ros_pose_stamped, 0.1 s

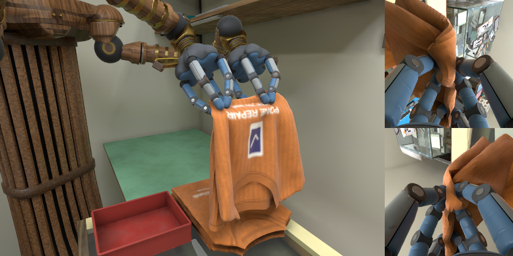R 742 -35 1266, 63 -35 -69, -3 88 -47, 10, tips 0 -12 179, 15 1 181, -1 17 181, -11 -3 179. L 821 75 1265, 54 -47 -69, 84 27 47, 10, tips 0 13 179, 17 -3 180, 2 -16 180, -12 2 179. Base. Camera 970 -569 1377, -48 83 -28, 87 49 -3
right_pose: {position: {x: 0.7423, y: -0.0353, z: 1.2659}, orientation: {x: -0.094, y: 0.915, z: -0.225, w: 0.321}}
right_gripper: {position: 0.0099}
right_thumb: {thumb_x: 0.0000, thumb_y: -0.0121, thumb_z: 0.1790}
right_index: {index_x: 0.0154, index_y: 0.0014, index_z: 0.1807}
right_middle: {middle_x: -0.0010, middle_y: 0.0174, middle_z: 0.1813}
right_ring: {ring_x: -0.0111, ring_y: -0.0032, ring_z: 0.1788}
left_pose: {position: {x: 0.8208, y: 0.0747, z: 1.2648}, orientation: {x: 0.604, y: 0.695, z: 0.000, w: 0.391}}
left_gripper: {position: 0.0096}
left_thumb: {thumb_x: 0.0000, thumb_y: 0.0130, thumb_z: 0.1794}
left_index: {index_x: 0.0171, index_y: -0.0026, index_z: 0.1802}
left_middle: {middle_x: 0.0017, middle_y: -0.0162, middle_z: 0.1799}
left_ring: {ring_x: -0.0122, ring_y: 0.0016, ring_z: 0.1794}
base: {forward: 0.0000, left: 0.0000, turn_left: 0.000}

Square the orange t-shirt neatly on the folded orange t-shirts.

right_pose: {position: {x: 0.7565, y: -0.0442, z: 1.2660}, orientation: {x: -0.094, y: 0.915, z: -0.224, w: 0.322}}
right_gripper: {position: 0.0000}
right_thumb: {thumb_x: 0.0000, thumb_y: 0.0039, thumb_z: 0.1687}
right_index: {index_x: -0.0115, index_y: -0.0003, index_z: 0.1630}
right_middle: {middle_x: -0.0002, middle_y: -0.0110, middle_z: 0.1635}
right_ring: {ring_x: 0.0118, ring_y: 0.0000, ring_z: 0.1636}
left_pose: {position: {x: 0.8350, y: 0.0666, z: 1.2651}, orientation: {x: 0.603, y: 0.695, z: 0.002, w: 0.392}}
left_gripper: {position: 0.0000}
left_thumb: {thumb_x: 0.0000, thumb_y: -0.0044, thumb_z: 0.1690}
left_index: {index_x: -0.0095, index_y: 0.0002, index_z: 0.1638}
left_middle: {middle_x: -0.0004, middle_y: 0.0093, middle_z: 0.1638}
left_ring: {ring_x: 0.0115, ring_y: 0.0004, ring_z: 0.1635}
base: {forward: 0.0000, left: 0.0001, turn_left: 0.000}
